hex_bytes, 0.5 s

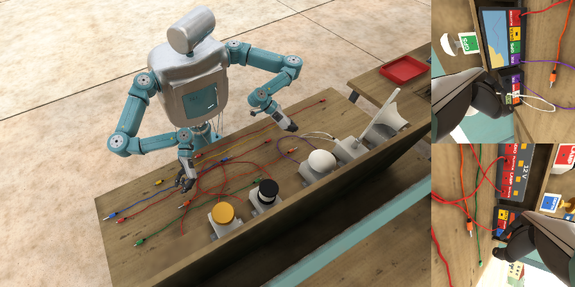R -215 875 397, -58 62 -53, 68 0 -74, 13, tips 15 27 124, 15 67 125, 6 43 74. L 300 808 660, 74 62 25, -32 0 95, 14, tips 15 -26 124, 16 -67 125, 6 -43 74. Base. Camera 995, -6 81 58, 100 7 0

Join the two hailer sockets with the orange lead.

9A08FA9439377F98EEDD2800800800800800800800800800B4E6E9AAB6C87EA704DBF800800800800800800800800800800800800
